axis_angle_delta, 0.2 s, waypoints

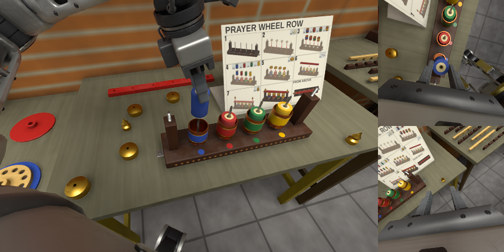R 414 -339 1017, 70 10 -71, 15 -99 0, 43. L 377 113 965, 15 -21 -97, -81 -59 0, 36. Base. Head 22 49. Camera 112 29 1168, 61 25 -75, 38 -93 0

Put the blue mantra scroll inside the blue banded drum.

right position: 0.0 0.1 0.0
left position: 0.1 0.1 -5.1; rotation: -0.16 0.08 -0.98 0.6; gripper: 3.2
head: 0.1 0.0
